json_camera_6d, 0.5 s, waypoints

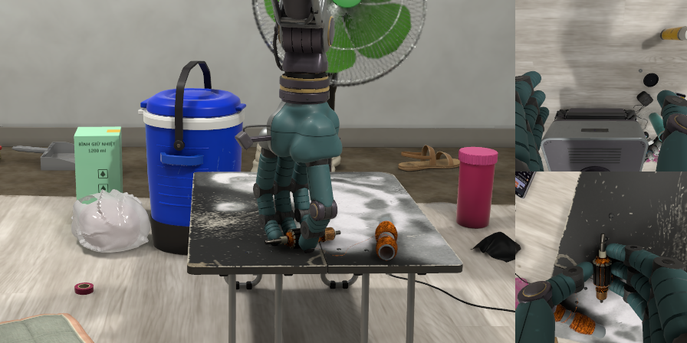R 73 104 1490, -2 96 26, -45 -24 86, 29, tips 0 -28 231, 37 21 232, 0 30 235, -37 26 233. L -291 166 600, -1 97 26, -5 -26 96, 202, tips 0 120 232, 37 -117 234, 0 -117 234, -37 -117 234. Camera 799, 1 -97 -26
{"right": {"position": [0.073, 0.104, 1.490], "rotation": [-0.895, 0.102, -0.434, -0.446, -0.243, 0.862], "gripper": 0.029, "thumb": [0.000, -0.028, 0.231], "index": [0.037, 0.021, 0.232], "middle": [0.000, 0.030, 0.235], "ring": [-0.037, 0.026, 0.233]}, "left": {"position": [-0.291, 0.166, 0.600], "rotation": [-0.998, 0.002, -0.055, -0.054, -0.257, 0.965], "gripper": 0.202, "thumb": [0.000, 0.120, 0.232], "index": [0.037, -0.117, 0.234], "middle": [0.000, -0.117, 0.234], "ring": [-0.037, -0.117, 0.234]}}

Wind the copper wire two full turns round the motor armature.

{"right": {"position": [0.074, 0.105, 1.490], "rotation": [-0.895, 0.101, -0.435, -0.446, -0.243, 0.861], "gripper": 0.037, "thumb": [0.000, -0.032, 0.231], "index": [0.037, 0.025, 0.233], "middle": [0.000, 0.034, 0.235], "ring": [-0.037, 0.029, 0.234]}, "left": {"position": [-0.291, 0.166, 0.599], "rotation": [-0.998, 0.002, -0.056, -0.055, -0.257, 0.965], "gripper": 0.202, "thumb": [0.000, 0.120, 0.232], "index": [0.037, -0.117, 0.234], "middle": [0.000, -0.117, 0.234], "ring": [-0.037, -0.117, 0.234]}}
